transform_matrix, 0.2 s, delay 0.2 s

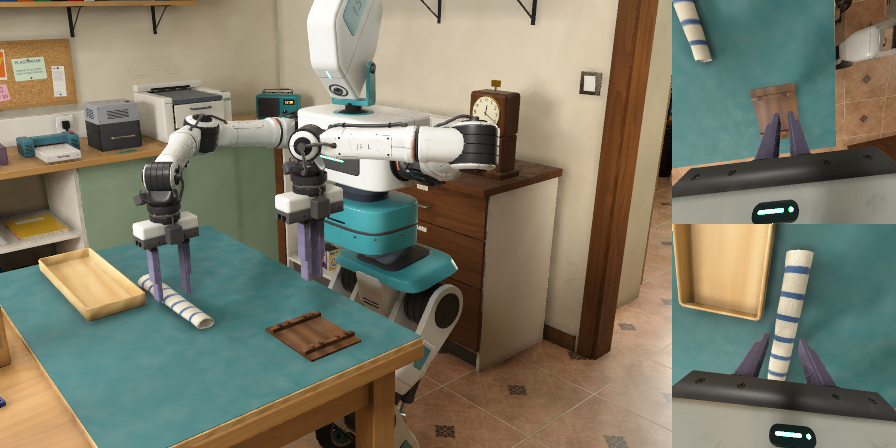R 571 -42 826, 0 0 -100, -100 -1 0, 55. L 410 251 916, 0 0 -100, -100 5 0, 14. Base. Camera 1140 1180 1414, -62 -72 -32, -76 65 -1
right matrix: 0.007 -1.000 -0.001 0.571 -1.000 -0.007 -0.003 -0.042 0.003 0.001 -1.000 0.826; gripper: 0.055
left matrix: -0.055 -0.998 -0.003 0.410 -0.998 0.055 0.003 0.251 -0.003 0.003 -1.000 0.916; gripper: 0.014
base: 0.000 0.000 0.000

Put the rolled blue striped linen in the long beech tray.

right matrix: -0.019 -1.000 -0.001 0.570 -1.000 0.019 -0.003 -0.041 0.003 0.001 -1.000 0.808
base: 0.000 0.000 -0.001
